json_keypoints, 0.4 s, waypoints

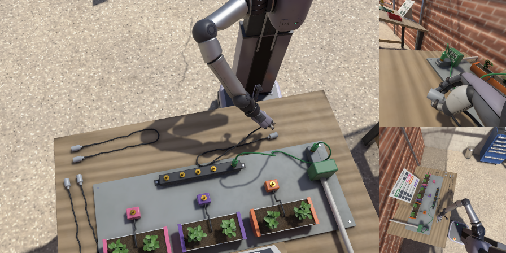R 463 -124 899, -22 37 -91, 83 55 2, 15, tips 13 24 104, 20 51 105, 6 52 105, -8 36 47. Base. Camera 1119 -522 2263, -44 4 -90, 11 99 0
{"arm": {"points": [488.5, -167.6, 1007.5, 447.8, -133.5, 898.4, 477.2, -114.1, 899.2], "thumb": [12.8, 24.0, 104.3], "index": [19.8, 51.5, 105.1], "middle": [6.2, 52.3, 105.4], "ring": [-8.1, 35.6, 47.3]}, "base": [0.0, 0.0, 0.000]}

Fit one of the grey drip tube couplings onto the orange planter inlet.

{"arm": {"points": [530.9, -121.6, 1104.8, 534.6, -132.9, 985.0, 550.6, -120.4, 986.0], "thumb": [14.4, 43.4, 97.8], "index": [18.7, 41.7, 101.4], "middle": [5.1, 41.3, 100.4], "ring": [-8.1, 34.9, 47.9]}, "base": [-0.1, -0.2, 0.000]}
